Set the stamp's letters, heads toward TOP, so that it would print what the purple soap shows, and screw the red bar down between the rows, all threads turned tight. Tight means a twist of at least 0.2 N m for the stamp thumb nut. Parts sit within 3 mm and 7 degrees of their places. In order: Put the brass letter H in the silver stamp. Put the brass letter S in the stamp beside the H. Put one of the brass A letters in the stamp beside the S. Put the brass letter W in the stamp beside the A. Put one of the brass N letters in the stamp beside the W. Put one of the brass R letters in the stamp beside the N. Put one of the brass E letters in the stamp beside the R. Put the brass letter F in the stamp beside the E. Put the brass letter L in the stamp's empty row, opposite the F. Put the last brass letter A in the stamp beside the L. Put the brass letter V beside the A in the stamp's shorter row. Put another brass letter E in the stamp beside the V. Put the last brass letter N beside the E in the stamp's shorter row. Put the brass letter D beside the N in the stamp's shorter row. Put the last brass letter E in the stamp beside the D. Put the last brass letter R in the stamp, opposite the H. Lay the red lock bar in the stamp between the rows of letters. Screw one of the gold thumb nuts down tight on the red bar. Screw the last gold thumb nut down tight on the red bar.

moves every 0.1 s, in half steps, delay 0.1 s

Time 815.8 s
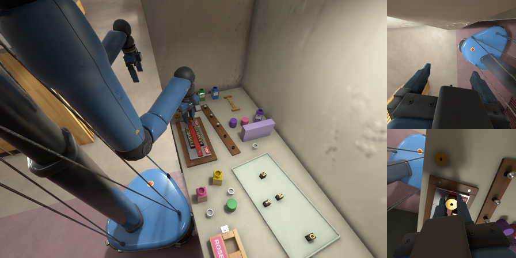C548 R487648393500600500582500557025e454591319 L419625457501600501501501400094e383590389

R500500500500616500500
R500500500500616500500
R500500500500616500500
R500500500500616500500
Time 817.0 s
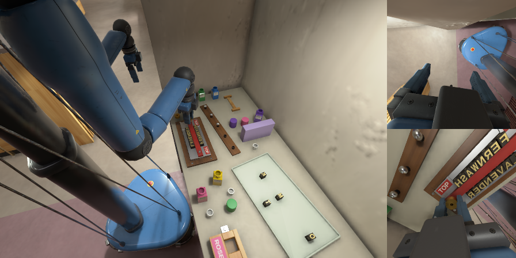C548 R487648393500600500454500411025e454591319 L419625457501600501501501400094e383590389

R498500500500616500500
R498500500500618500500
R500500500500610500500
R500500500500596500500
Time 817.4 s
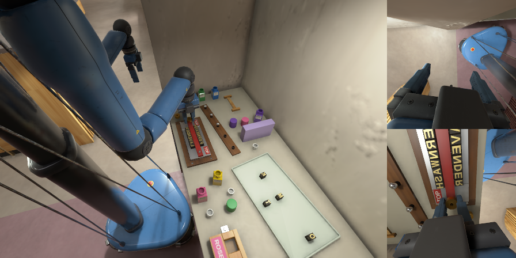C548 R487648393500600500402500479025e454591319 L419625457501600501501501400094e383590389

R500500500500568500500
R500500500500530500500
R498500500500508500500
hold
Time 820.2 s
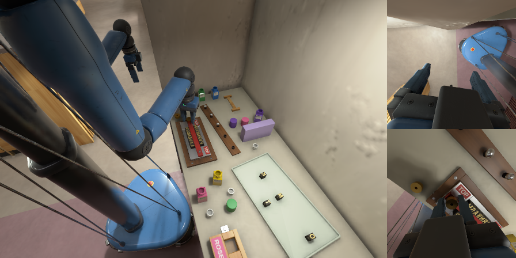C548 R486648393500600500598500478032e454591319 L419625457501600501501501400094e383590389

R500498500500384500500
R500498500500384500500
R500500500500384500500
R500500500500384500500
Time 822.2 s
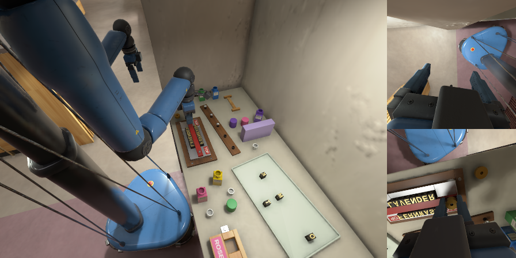C548 R486648393500600500487500599025e454591319 L419625457501600501501501400094e383590389

R500500500500616502500
R500500500500616500500
R500500500500616500500
R500500500500616500500
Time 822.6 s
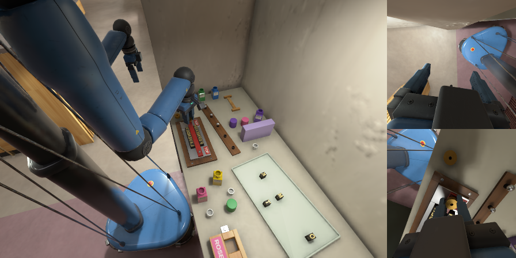C548 R486648393500600501568500574025e454591319 L419625457501600501501501400094e383590389

R500500500500618500500
R500500500500618500500
R500500498500616500500
R500500498500616502500
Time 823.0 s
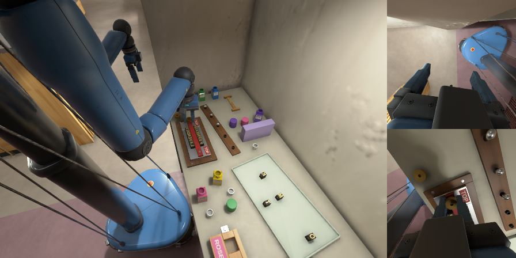C548 R487648393500600500600500494025e454591319 L419625457501600501501501400094e383590389

R498500498500616502500
R498500500500616500500
R498500500500616500500
R498500500500616500500
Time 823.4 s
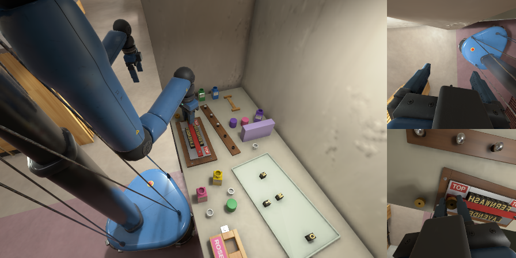C548 R487648393500600500559500419025e454591319 L419625457501600501501501400094e383590389

R498500500500618502500
R498500500500616502500
R498500500500616500500
R498500500500616500500
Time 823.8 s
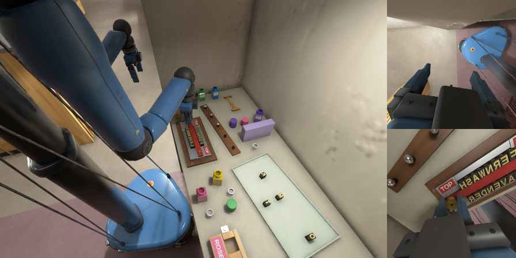C548 R487648393500600500475500403025e454591319 L419625457501600501501501400094e383590389

R498500500500618500500
R498500500500616500500
R498500500500616500500
R498500500500610500500
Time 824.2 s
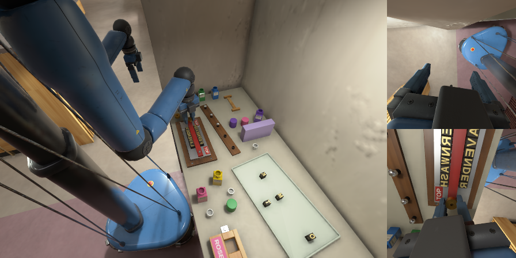C548 R487648393500600500409500458025e454591319 L419625457501600501501501400094e383590389

R498500500500596500500
R498500500500568500500
R498500500500530500500
R500500500500508500500
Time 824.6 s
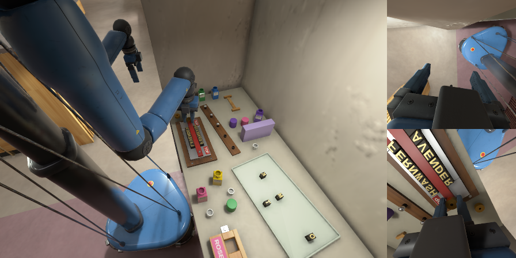C548 R487648393500600500402500518025e454591319 L419625457501600501501501400094e383590389

hold
hold
R498500500500498500510
R498500500500498500508
hold
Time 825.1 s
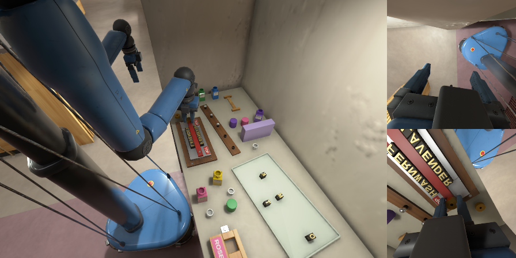C548 R487648393500600500402500519025e454591319 L419625457501600501501501400094e383590389

R500500500
R500500500500482500500
R500500500500448500500
R500498500500416500500
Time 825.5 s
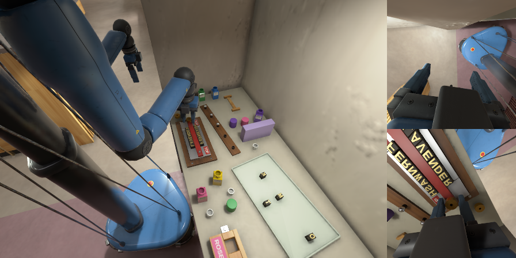C548 R486648393500600500401500513033e454591319 L419625457501600501501501400094e383590389

R500498500502396500500
R500500500502388500500
R500500500500386500500
R500500500500384500500
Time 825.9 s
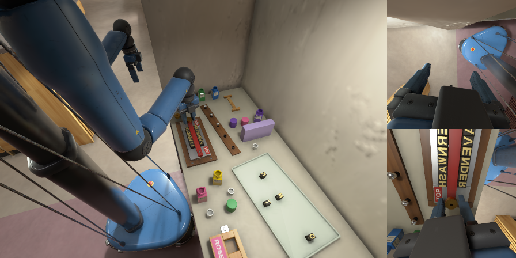C548 R486648393500600501418500443033e454591319 L419625457501600501501501400094e383590389

R500500500500382500500
R500500500500384500500
R500500500500384500500
R500500500500384500500
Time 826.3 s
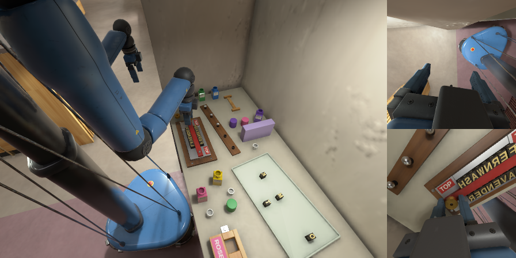C548 R486648393500600500491500400033e454591319 L419625457501600501501501400094e383590389

R500498500500384500500
R500498500500384500500
R500500500500384500500
R500500500500384500500
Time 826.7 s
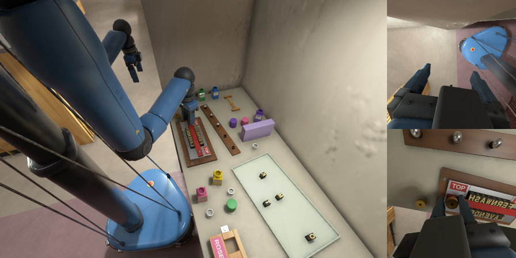C548 R486648393500600500572501430033e454591319 L419625457501600501501501400094e383590389

R500500500500384500500
R500500500500384500500
R500500498500384500500
R500498498502384500500
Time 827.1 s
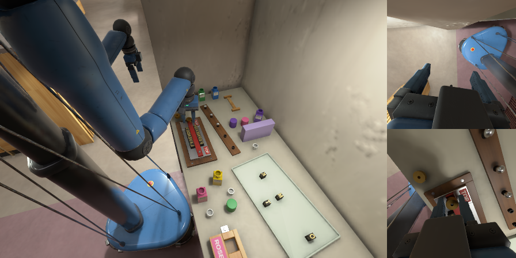C548 R486648393499600500599501511033e454591320 L419625457501600501501501400094e383590389

R500498500502384500500
R500500500500384498500
R500500500500384498500
R500500500500384500500
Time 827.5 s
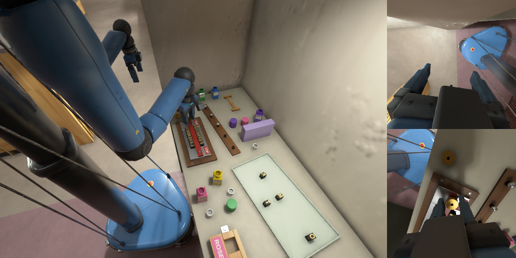C548 R486648393500600500555500584033e454591319 L419625457501600501501501400094e383590389

R500500500500384500500
R500500500500390500500
R500500500500404500500
R500500500500432500467
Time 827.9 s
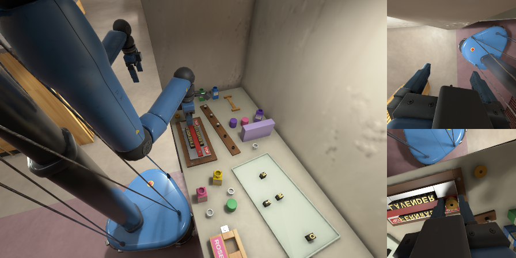C548 R486648393500600500472500596033e454591319 L419625457501600501501501400094e383590389

R500498500500468500500
hold
hold
hold
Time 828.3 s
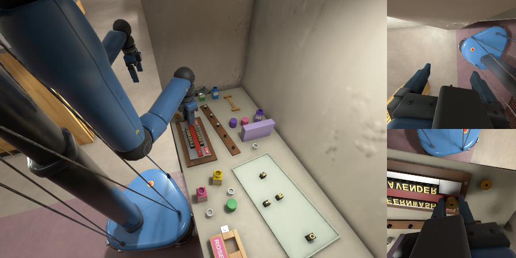C548 R486648393500600500444500583026e454591319 L419625457501600501501501400094e383590389

hold
R500500500500520500500
R500500500500554500500
R500500500500584500500
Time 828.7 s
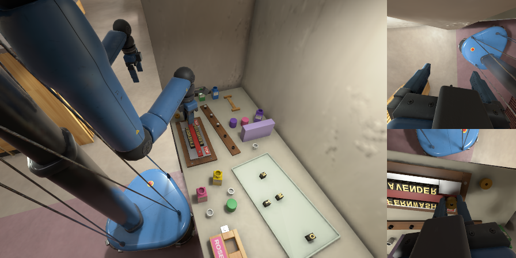C548 R486648393500600500449500586025e454591319 L419625457501600501501501400094e383590389

R500500500500602500500
R500500500500612500500
R500500500500616500500
R500500500500616500500
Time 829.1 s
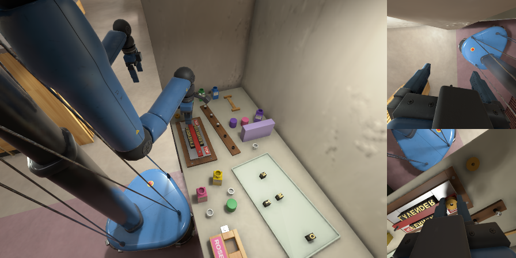C548 R486648393500600500519500598025e454591319 L419625457501600501501501400094e383590389

R500500500500616500500
R500500500500618500500
R500500500500618500500
R500500500500616500500
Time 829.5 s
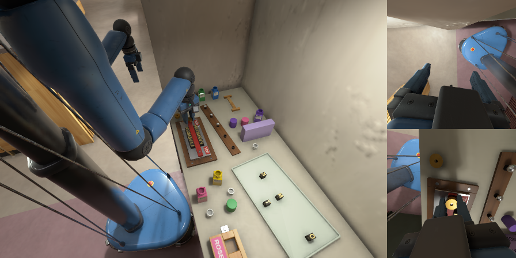C548 R486648393500600500588500547025e454591319 L419625457501600501501501400094e383590389

R500500500500616500500
R500500500500616500500
R500500500500616500500
R500500500500616500500
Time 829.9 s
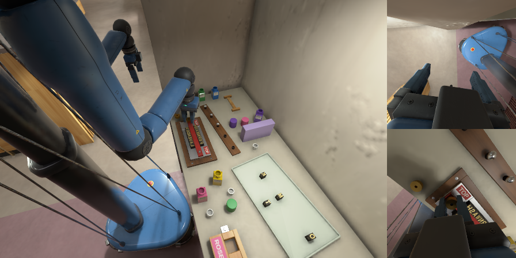C548 R487648393500600500592500462025e454591319 L419625457501600501501501400094e383590389

R498500500500618500500
R498500500500616500500
R498500500500616500500
R498500500500616500500
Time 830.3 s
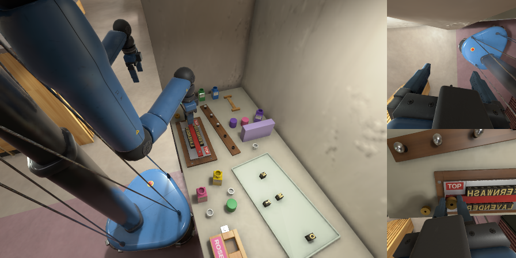C548 R487648393500600500529500404025e454591319 L419625457501600501501501400094e383590389

R498502500500616500500
R498502500500616500500
R498502500500616500500
R498502500500616502500
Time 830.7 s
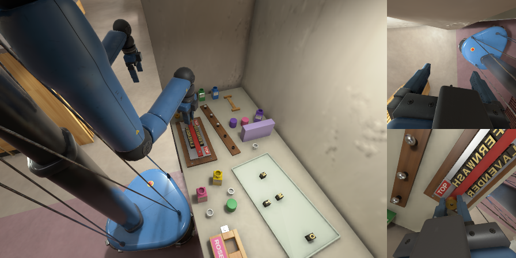C548 R487648393500600500445500417025e454591319 L419625457501600501501501400094e383590389

R498502500500618502500
R498502500500610500500
R500502500500596500500
R500502500500568500500
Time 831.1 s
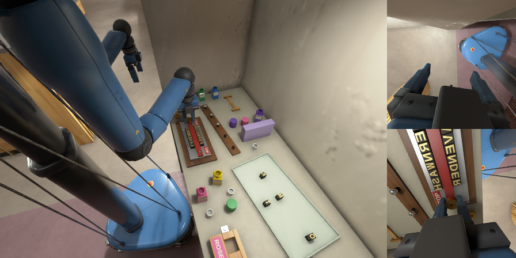C548 R487648393500600500401500488025e454591319 L419625457501600501501501400094e383590389

R500502500500530500500
hold
hold
R498502500500500500510
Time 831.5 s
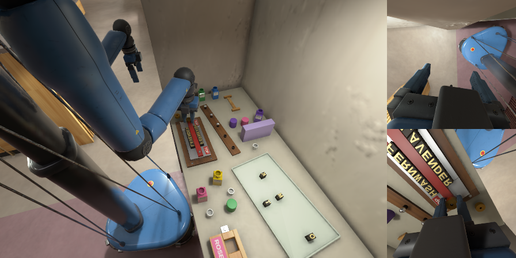C548 R486648393500600500402500519025e454591319 L419625457501600501501501400094e383590389

R498502500500500500508
hold
hold
hold
hold
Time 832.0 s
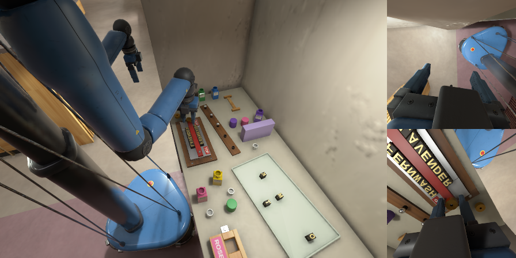C548 R486649393500600500402500519033e454591319 L419625457501600501501501400094e383590389

R502498500500494500500
R502498500500464500500
R500498500500430500500
R500500500500406500500
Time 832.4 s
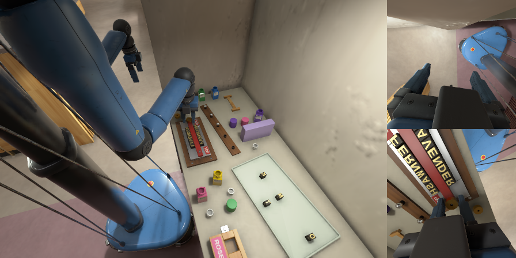C548 R486648393500600500400500500033e454591319 L419625457501600501501501400094e383590389

R500500500500392500500
R500500500500386500500
R500500500500382500500
R500500500500382500500
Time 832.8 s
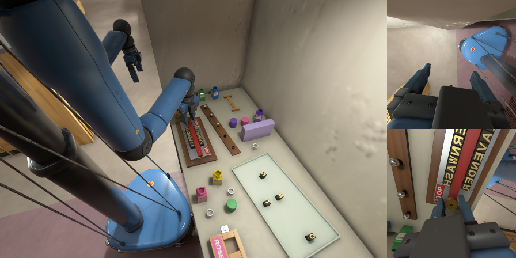C548 R486649393500600500432500427033e454591319 L419625457501600501501501400094e383590389

R500500500500384500500
R500498500500384500500
R500498500500384500500
R500500500500384500500
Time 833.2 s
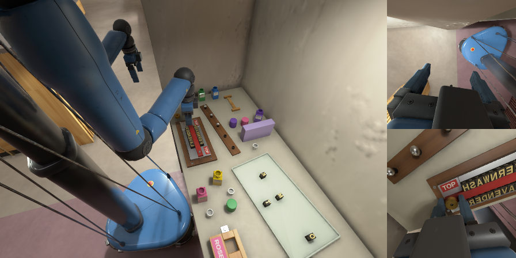C548 R486648393500600500514500401033e454591319 L419625457501600501501501400094e383590389

R500500500500384500500
R500500500500384500500
R500500500500384500500
R500500500500382500500
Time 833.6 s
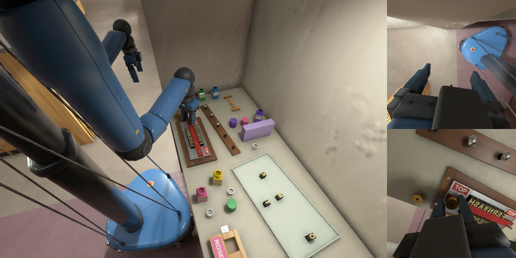C548 R486649393500600500585500447033e454591319 L419625457501600501501501400094e383590389

R500500498500384500500
R500500498500384500500
R500498500500384500500
R500498500500384500500
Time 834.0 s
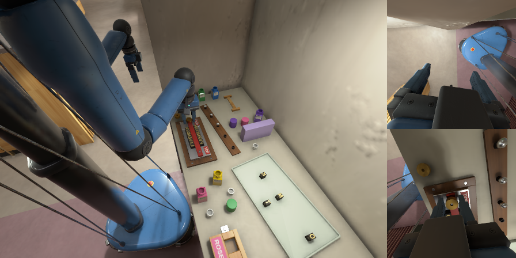C548 R486649392500600500595500532033e454591319 L419625457501600501501501400094e383590389

R500500500500384500500
R500500500500384500500
R500500500502382500500
R500500500502382500500
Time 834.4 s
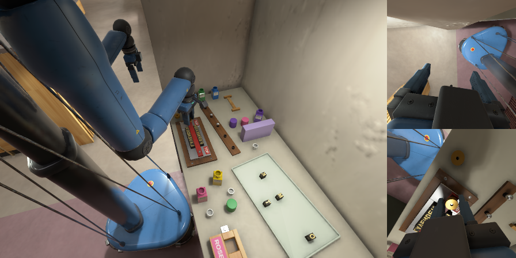C548 R487648393500600500535500594033e454591320 L419625457501600501501501400094e383590389

R500500500500386500500
R500498500500398498500
R500498500500416500467
R498500500500450500500
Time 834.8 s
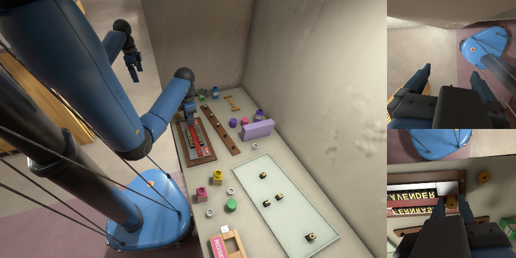C548 R487648393500600500456500590033e454591319 L419625457501600501501501400094e383590389

hold
hold
hold
R500500500
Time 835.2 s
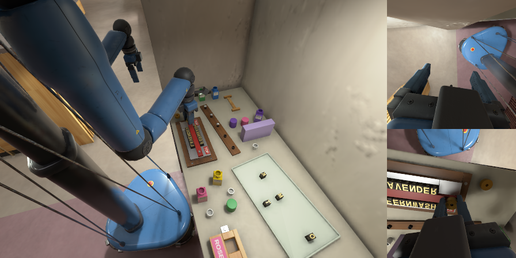C548 R486648393500600500444500583025e454591319 L419625457501600501501501400094e383590389

R500500500500506500500
R500500500500532500500
R500500500500564500500
R500500500500588500500
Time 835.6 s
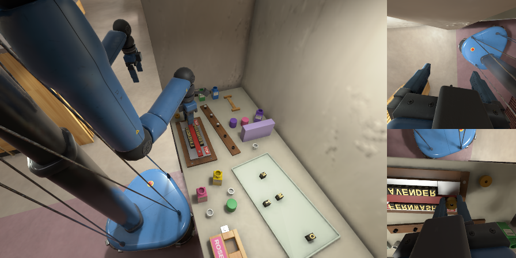C548 R486648393500600500459500591025e454591319 L419625457501600501501501400094e383590389

R500500500500600500500
R500500500500604500500
R500500500500606500500
R500500500500608500500
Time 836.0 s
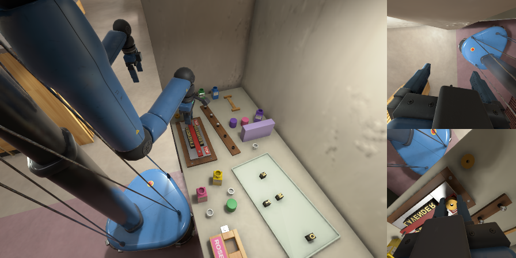C548 R486649393500600500532500595025e454591319 L419625457501600501501501400094e383590389

R500500500500608500500
R500500500500606500500
R500500500500606500500
R500500498500608500500
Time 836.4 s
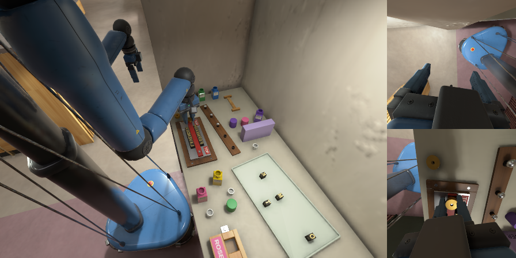C548 R486649393500600500591500541025e454591319 L419625457501600501501501400094e383590389

R500500498500608500500
R500500498500606500500
R500500498500606500500
R500500498500608500500
